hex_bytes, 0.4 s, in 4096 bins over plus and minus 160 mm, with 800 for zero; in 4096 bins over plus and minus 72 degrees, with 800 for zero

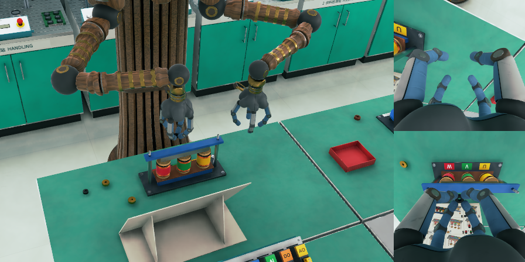R -15 1221 1393, -1 100 0, 92 1 -38, 18, tips 0 -19 178, 19 0 179, 0 19 178, -19 0 178. L 311 1310 1589, 0 100 0, 2 0 100, 75, tips 0 48 179, 48 0 179, 0 -47 179, -48 0 179. Base. Camera 1478, 4 65 76, 100 -6 0

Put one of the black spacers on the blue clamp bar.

B5BB8584A8037FE800FB68008008008008008008008008008008008008008008008008008009CB800800800800800800800800800800800800800800800
